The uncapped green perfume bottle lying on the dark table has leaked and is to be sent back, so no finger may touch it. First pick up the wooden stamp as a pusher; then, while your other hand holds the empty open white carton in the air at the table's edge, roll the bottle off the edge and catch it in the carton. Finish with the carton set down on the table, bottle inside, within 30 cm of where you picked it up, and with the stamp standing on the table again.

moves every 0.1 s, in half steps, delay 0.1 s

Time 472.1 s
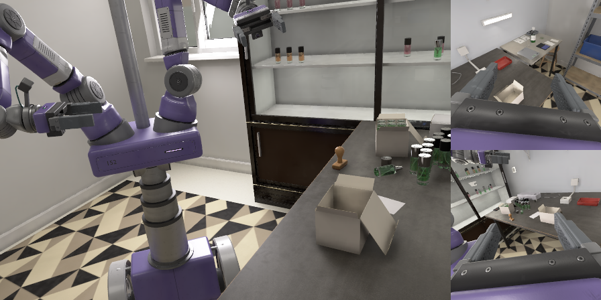C521 R420552469599507512511504401094e352495514 L527521494517529406403520489094e458477587

hold
R500504500 L500504500
R500512500e500512500 L500512500e500512500
R500526500e501526502 L500526500e500528500
R500536500e501538502 L500536500e500538500
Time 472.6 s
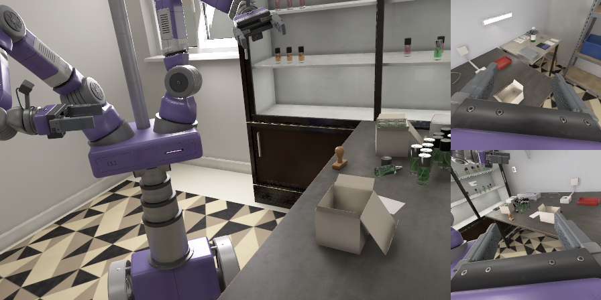C521 R420554469599507512511504401094e352496513 L527523494517529406403520489094e458478587

R500544500e499542498 L500544500e503540500
R500550500e498546494 L500550500e504540499
R500546500e500542497 L500546500e503540500
R500540500e500540500 L500540500e500540500
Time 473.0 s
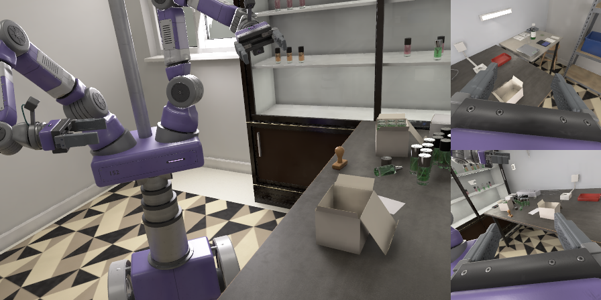C521 R420563469599507512512504401094e352505513 L527532494517529406403520489094e459487587

R500538500e500540500 L500540500e500540500
R500540500e500540500 L500540500e500540500
R500542500e500540500 L500540500e500540500
R500540500e500540500 L500540500e500540500
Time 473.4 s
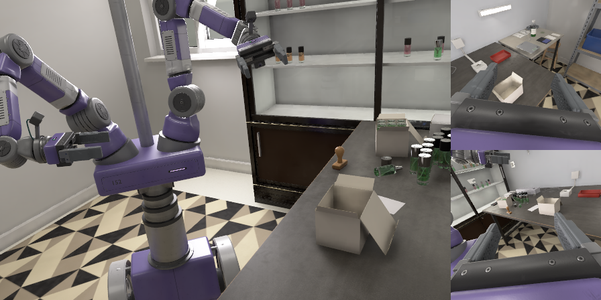C521 R420573469599507512512504401094e352514513 L527542494517529406403520489094e459496587

R500540500e500540500 L500540500e500540500
R500538500e501540502 L500538500e500540500
R500538500e501540502 L500538500e499540498
R500540500e500540500 L500540500e500540500
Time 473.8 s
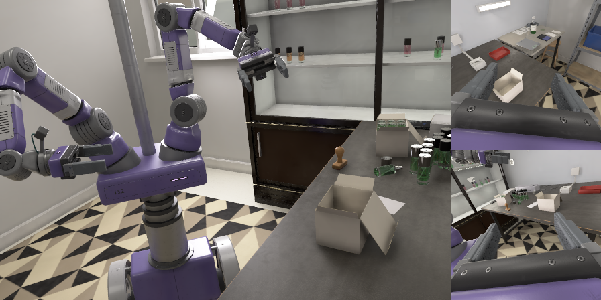C521 R420582469599507512511504401094e352523513 L527551494517529406403520489094e459505587

R500540500e500540500 L500540500e500540500
R500536500e500538503 L500538500e497540500
R500530500e500536507 L500530500e494540499
R500520500e500526507 L500518500e496532501
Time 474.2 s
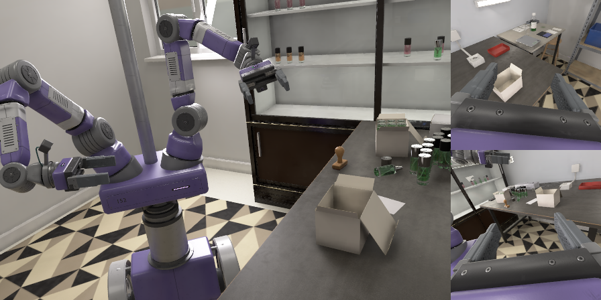C521 R420591469599507512511504401094e352532513 L527559494517529406403520489094e459514587

hold
hold
L500502500
hold
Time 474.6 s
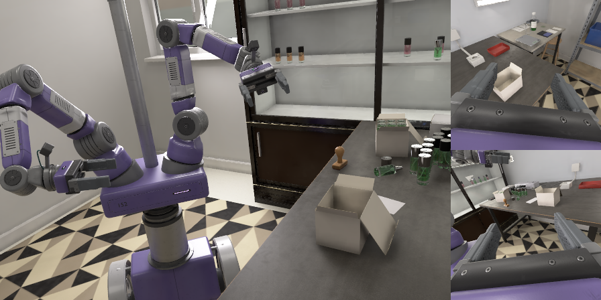C521 R420592469599507512512504401094e352535514 L527561494517529406403520489094e458518587

hold
R512502499500502500466 L508510507501498502468
R526506495500504500500 L519518516502494503500
R548510491501508502500 L536532525505488506500
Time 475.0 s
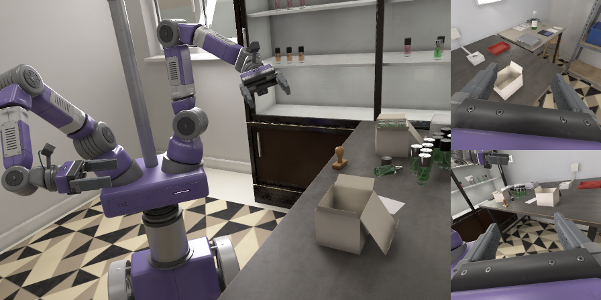C521 R422592468599507511510504401094e352535514 L529562495518530406403519488094e458518587

R566512485500512503500 L550544537507482510500
R584514482500514503500 L562556546510480510500
R594518479500516503500 L571566552511476512500
R599520478500516503500 L574568555512474513500
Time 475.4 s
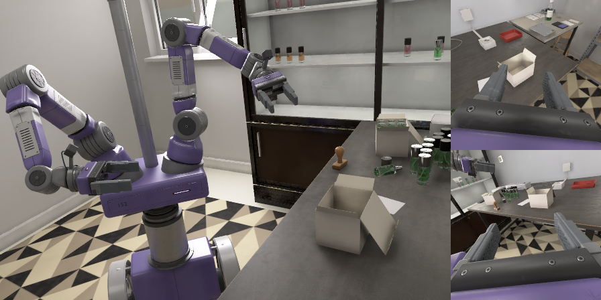C521 R437595465600508502502504400094e357535511 L540573504528537411404514476062e463518585

R599518478500516503500 L573566558511476514500
R599518478500518503500 L573566558511476514500
R599518478498518504500 L575568556512474513500
R599518478498518504500 L572566556512474513500
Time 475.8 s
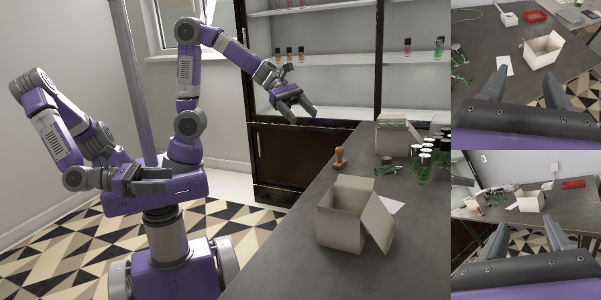C521 R460599460599510490490504401060e366538505 L557588516539548421409506458062e473518583

R597518479500518503500 L570566557512476513500
R597518479500516503500 L572566556511476512500
R599518478500516503500 L572568556511474512500
R598518477500518503500 L572566559512474513500
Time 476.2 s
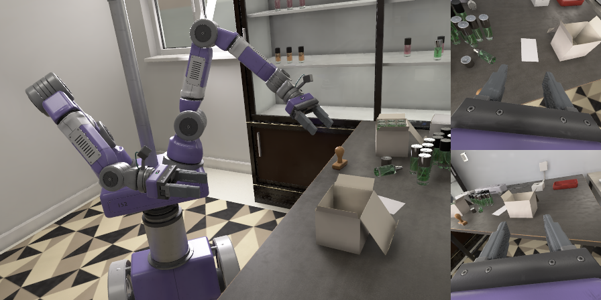C521 R481603456597513478478503403060e379542499 L573603529548558434418502443062e486521582

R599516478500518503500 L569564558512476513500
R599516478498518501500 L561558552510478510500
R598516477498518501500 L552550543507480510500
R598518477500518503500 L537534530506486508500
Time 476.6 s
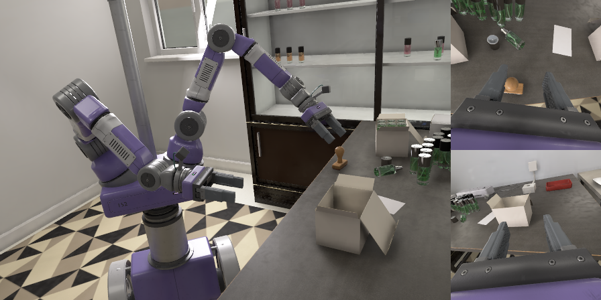C521 R503608452593514466465502406060e397548498 L587616541552568448429500429062e499527582

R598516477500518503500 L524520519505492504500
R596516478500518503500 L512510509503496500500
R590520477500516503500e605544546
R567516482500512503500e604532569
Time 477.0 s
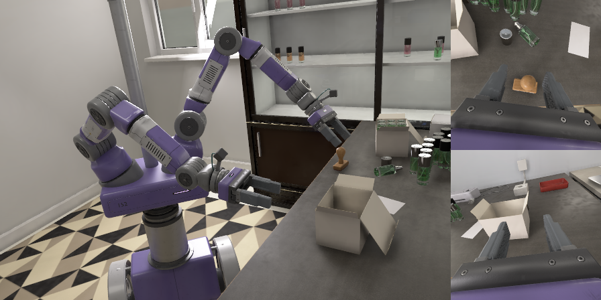C521 R525612447588517455454502411060e417557501 L592620544553571453434500425062e504530581

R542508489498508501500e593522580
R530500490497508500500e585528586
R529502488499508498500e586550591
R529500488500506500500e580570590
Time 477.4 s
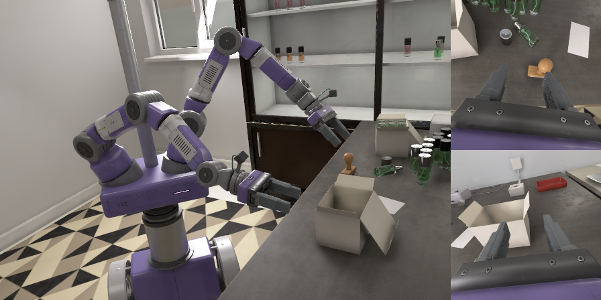C521 R534615445585518450449501414060e437564517 L592620544553571453433500425062e504530581

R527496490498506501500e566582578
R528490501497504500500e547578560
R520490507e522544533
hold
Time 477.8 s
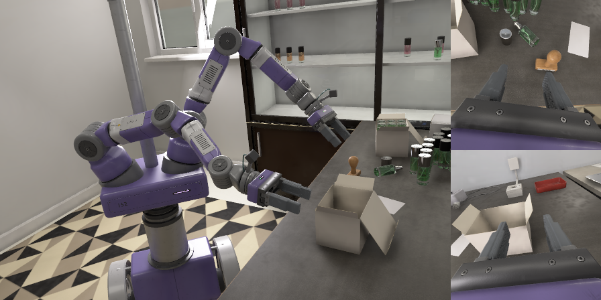C521 R540615444583518447446500416060e451580533 L592620544553571453433500425062e504530581

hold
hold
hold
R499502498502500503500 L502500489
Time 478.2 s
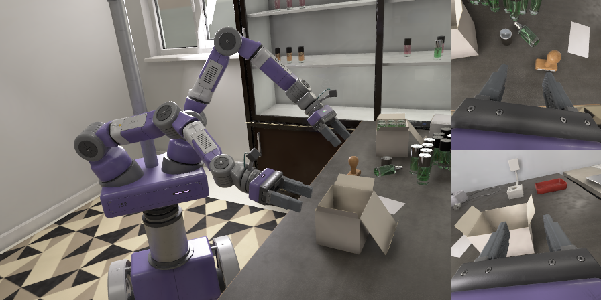C521 R540614444583518447446500416060e452581535 L592620544553571453433500425062e504530581

R497504500505502506500 L504500472
R497506500510506513500 L509500448500502500500
R497510500513508518500 L511500432500504500500
R496510498514508519500 L510500427500504500500
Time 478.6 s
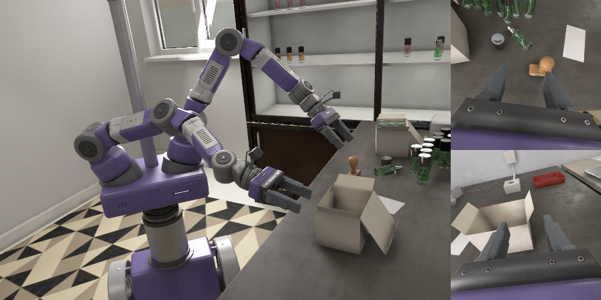C521 R540615444580527446443501417060e451578534 L593620536552571453433500426062e506531580

R493512498514508519500 L508498431500504500500e520514487
R493520500513508518500e456462435 L507498450
R495524504511504514500e450474423 L506500475500502500500
R500496503e448482427 L501500484
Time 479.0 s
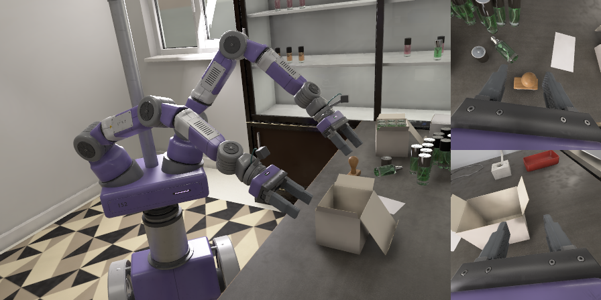C521 R539619443571543444438501421060e444570524 L595620523551571451431500428062e510534577

R503476500501502504500e458492444 L500500490
R501484502501504504500e475504464 L501500492
R500500503505502506500e484510475 L504498492
R500506503508500507500e490512480 L502500493
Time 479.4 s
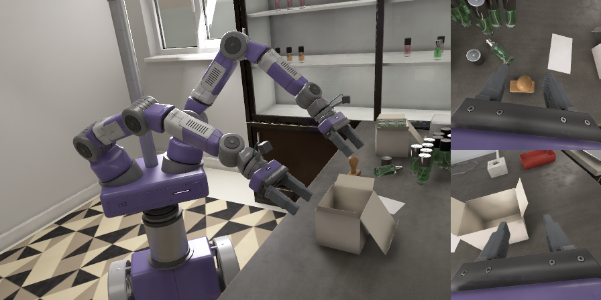C521 R538617443568546443436500423060e436568512 L595620521551571451430500428062e511534576

R498504501508502507500
R500504503504502505500
hold
hold
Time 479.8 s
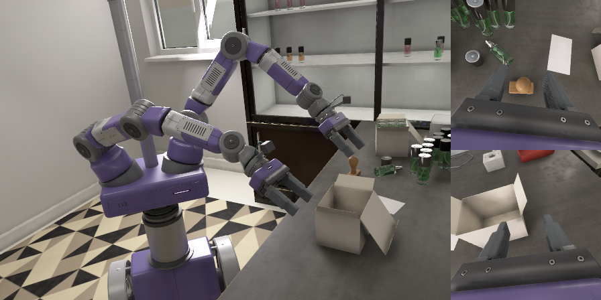C521 R538617443566551445435500424060e434571509 L595620520551571451430500428062e511534575

hold
R502500499
R506498495496498495500 L500506500
R510498493494498492500 L500510500
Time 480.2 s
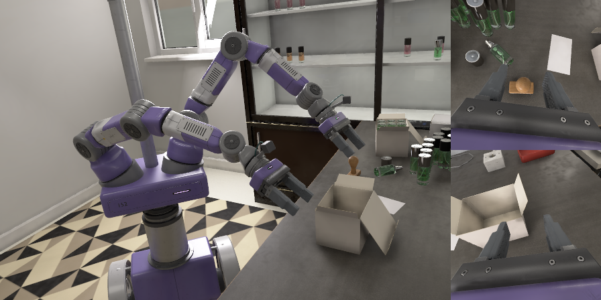C521 R539617443566551445436500424060e435571509 L595620520551571451430500428062e511534575

R511496494493498490500 L501510502
R511494494491498492500 L501510502
R510496493491498492500 L500510500
R512496493493500490500 L500512500
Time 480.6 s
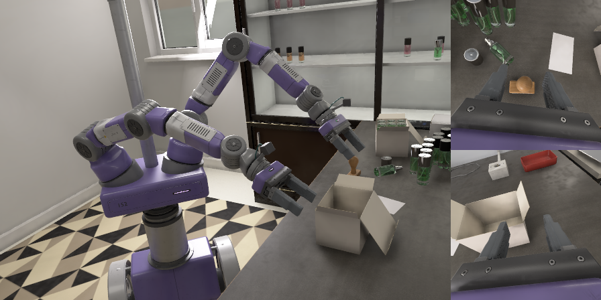C521 R541616442570543443437500422060e437571511 L595623520551571451430500428062e512535576

R511500494494500492500e519510516 L500510500
R509498496494498492500e501510492 L500508500500498500500
R508500494493500490500e489516476 L499508498
R510496493493500490500 L500510500
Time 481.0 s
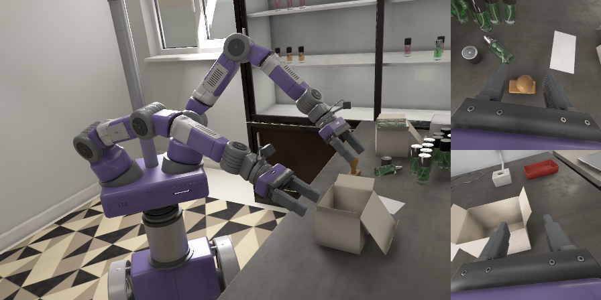C521 R543616440573536442437500422060e440574514 L595625520551571451431500428062e513537576

R511496494493498490500 L501510502
R511496494493498490500 L500510500
R511496492493498490500 L500510500
R514498495493496490500 L500510500
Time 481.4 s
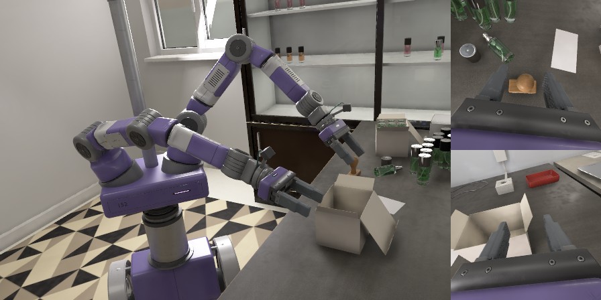C521 R545615439576527440438500421060e437578509 L595627520551571451431500428062e515538577

R511500494493494490500 L500510500
R509502496494494492500 L499510498
R511500494494494492500 L500510500
R512500496496492495500 L501510502
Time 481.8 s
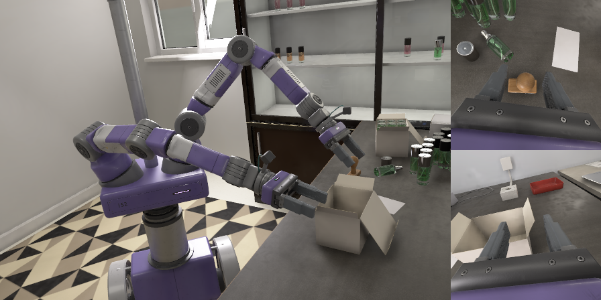C521 R548616438579519442441500419060e436585505 L595629520551571451431500428062e516539579

R511502494499492498500 L500510500
R510502497500494500500 L499508498
R508504497500494500500 L500508500
R505502496
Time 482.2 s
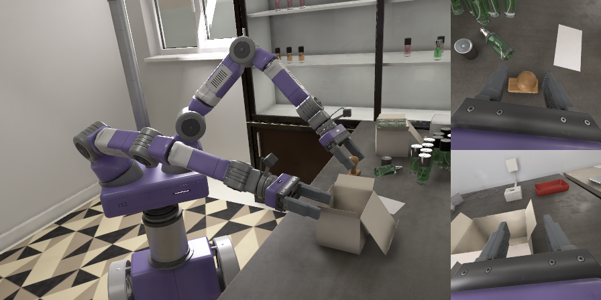C521 R550616437582518446445500416060e437591505 L595631520551571451431500428062e518541580

R500502497
hold
hold
R500500500500500500460 L500500500500500500466
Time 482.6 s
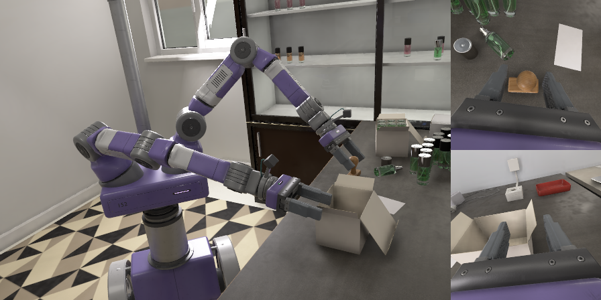C521 R550616437583517447446500416060e438594505 L595632520551571451431500428062e518541581

R500500500500500500460
R500500500500500500460
hold
R500500500500500500460
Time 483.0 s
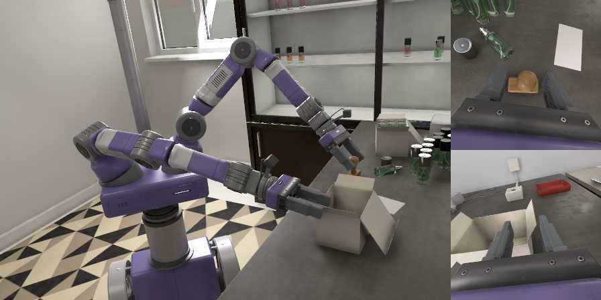C521 R550616437583517447446500416039e438594505 L595632520551571451431500428054e518541581

R501500502500500500468
hold
R500500500
hold
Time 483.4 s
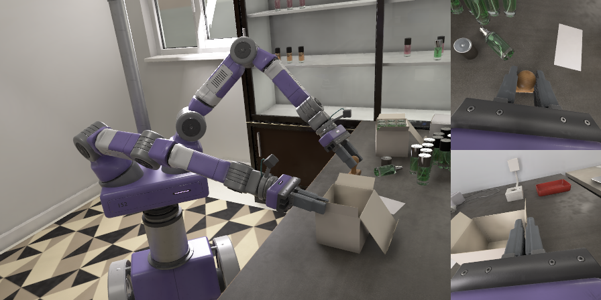C521 R550616437583517447446500416002e438594505 L595632520551571451431500428030e518541581

hold
hold
hold
L500500500500498500500
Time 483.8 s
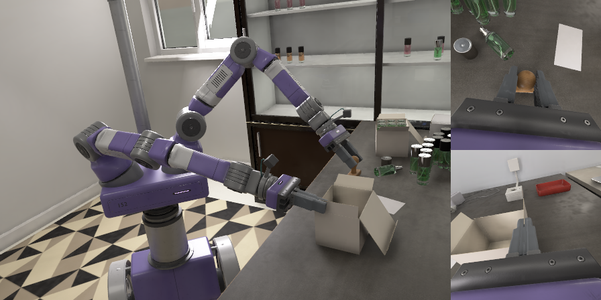C521 R550616437583517447446500416000e438594505 L595632520551571451431500428030e518541581

L502494499500494500500e503506518
L506486498500488500500e504508529
R495500504 L510478500499480498500e504508529
R489500506 L512474499499474498500e502504516
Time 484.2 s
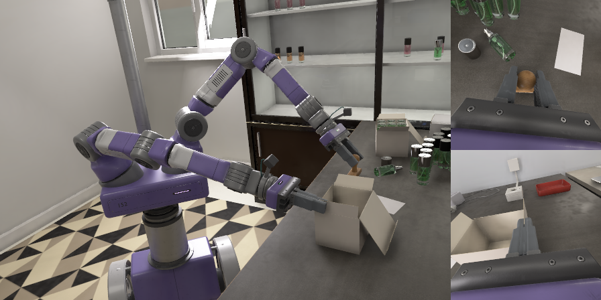C521 R550616437583517447446500416000e438594505 L596630520554571455436500423030e519542585

R480498510 L514474499499468496500
R472498519 L512482499499466496500
R462498523 L510486500498468497500
R459498526 L510488500499468498500
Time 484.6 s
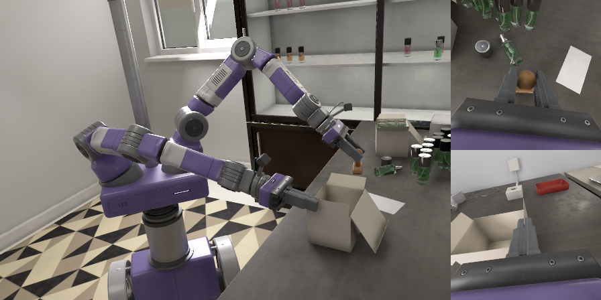C521 R545616440583517447446500416000e431586500 L599625520565569469456501410030e519543586

R458498527 L510490503500466497500
R460500527 L508490501500466497500
R464502525 L508488501500466497500
R470504520 L508488501499468498500
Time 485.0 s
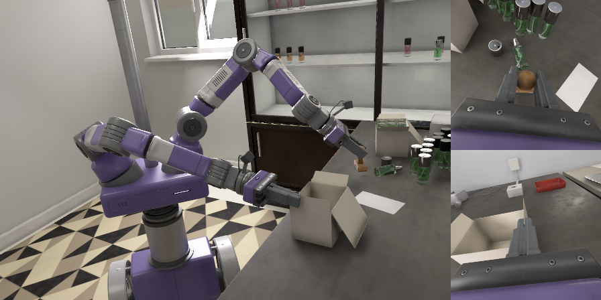C521 R536616446583517447446500416000e421577494 L601622521572568487481501402030e521544582

R480504513 L507490502499468498500
R490500507 L507490502500470497500
R497502502e500492503 L504494502500480497500
R498502501 L503496500499488498500
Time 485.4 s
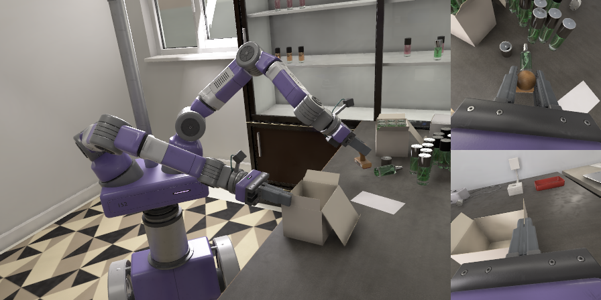C521 R532616448583517447446500416000e416574492 L603620521575567503504501400030e524547577

L501496502500494500500
L500500500
hold
hold
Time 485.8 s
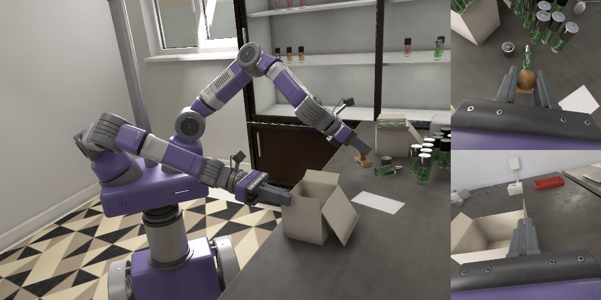C521 R532616449583517447446500416000e417573492 L603620521575566506508501400030e525548575

R500500500500500500540
R500500500500500500540
R500500500500500500540
R500500500500500500540
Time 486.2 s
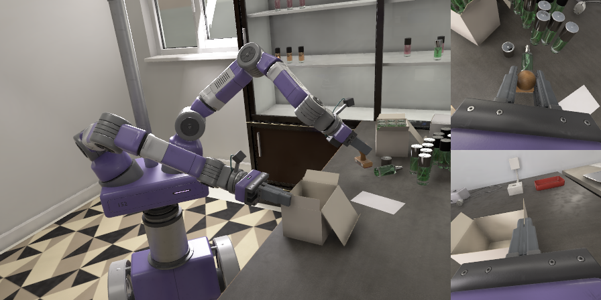C521 R532616449583517447446500416000e417573492 L603620521575566506507501400030e525548575

R500500500500500500540
R502500499500500500536
hold
R500500500
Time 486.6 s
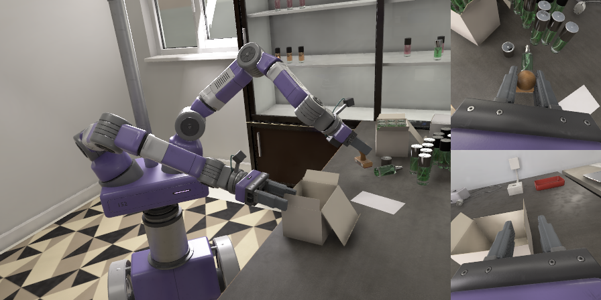C521 R532616449583517447446500416049e417573492 L603620521575566506507501400030e525548576

hold
R503500498504500505500
R506504495506500511500
R511506492510500517500
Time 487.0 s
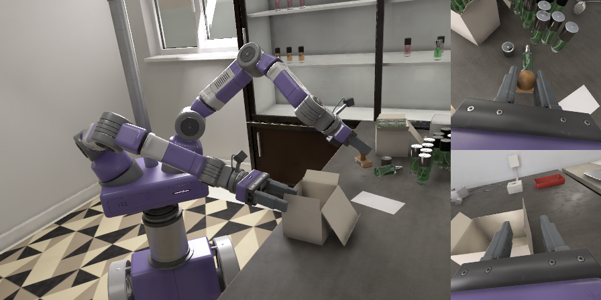C521 R532616448583520447446500416050e417573493 L603620521575566506507501400030e525548576

R513512490515500524500
R514516492516500525500
R513520490515502524500
R512518489513502520500
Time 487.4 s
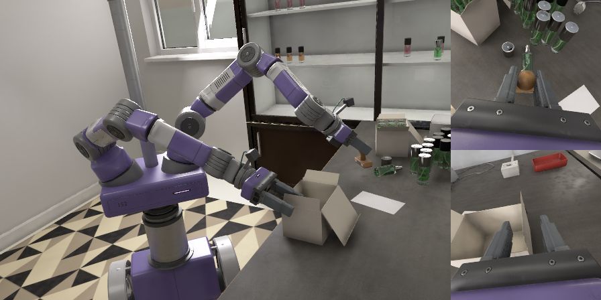C521 R535620446577540451446500416050e425567501 L603620521575566506507501400030e525548576

R514512492511500514500
R511510492510500513500
R507514490507502512500
R508518491506502511500
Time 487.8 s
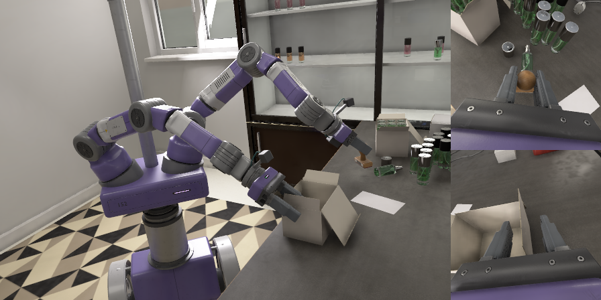C521 R538623444572552455447501415050e439570516 L603620521575566506507501400030e525548575

R508518494504502509500
R506514495502500506500
R502508496
hold
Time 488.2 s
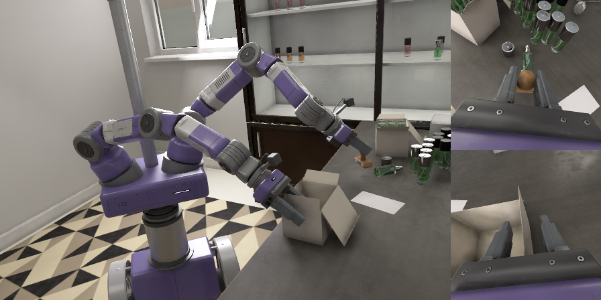C521 R540626444569557456446500416050e444578519 L603620521575566506507501400030e525548576

hold
R500500500500500500460 L502500499500500500490
R500500500500500500460 L510500500500500497490
R500500500500500500460 L520500500500500497490e511516502
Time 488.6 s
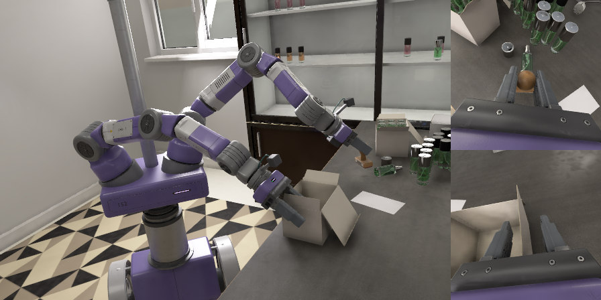C521 R540626443569557456446500416050e444579518 L603620521575566506507501400030e525548575

L537500500501500494500
R500500500500500500470 L552502499501500492500
L559502496502500489500
L562502496502500489500
